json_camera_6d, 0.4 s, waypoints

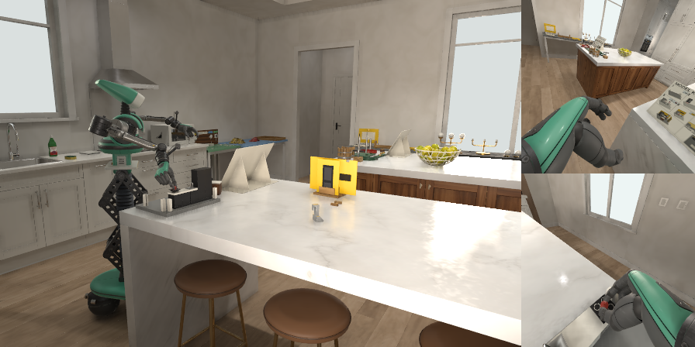R -426 63 1763, 48 88 6, -18 16 -97, 4, tips 16 33 124, 16 59 125, 7 45 63, -10 43 56, -22 41 51. L -515 -286 2727, 50 74 -45, -76 12 -64, 64, tips 15 -7 124, 24 -86 125, 6 -86 125, -10 -40 66, -22 -40 59. Base. Camera 519, 0 -98 -19
{"right": {"position": [-0.426, 0.063, 1.763], "rotation": [0.859, -0.456, -0.232, -0.177, 0.160, -0.971], "gripper": 0.004, "thumb": [0.016, 0.033, 0.124], "index": [0.016, 0.059, 0.125], "middle": [0.007, 0.045, 0.063], "ring": [-0.010, 0.043, 0.056], "little": [-0.022, 0.041, 0.051]}, "left": {"position": [-0.515, -0.286, 2.727], "rotation": [0.422, -0.658, -0.624, -0.757, 0.123, -0.642], "gripper": 0.064, "thumb": [0.015, -0.007, 0.124], "index": [0.024, -0.086, 0.125], "middle": [0.006, -0.086, 0.125], "ring": [-0.010, -0.040, 0.066], "little": [-0.022, -0.040, 0.059]}, "base": [0.000, 0.000, 0.000]}

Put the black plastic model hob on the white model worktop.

{"right": {"position": [-0.427, 0.073, 1.764], "rotation": [0.861, -0.455, -0.228, -0.173, 0.160, -0.972], "gripper": 0.000, "thumb": [0.017, 0.043, 0.121], "index": [0.017, 0.050, 0.123], "middle": [0.007, 0.045, 0.062], "ring": [-0.010, 0.043, 0.056], "little": [-0.021, 0.041, 0.051]}, "left": {"position": [-0.515, -0.286, 2.727], "rotation": [0.422, -0.658, -0.624, -0.757, 0.123, -0.642], "gripper": 0.064, "thumb": [0.015, -0.007, 0.124], "index": [0.024, -0.086, 0.125], "middle": [0.006, -0.086, 0.125], "ring": [-0.010, -0.040, 0.066], "little": [-0.021, -0.040, 0.058]}, "base": [0.000, 0.000, 0.000]}
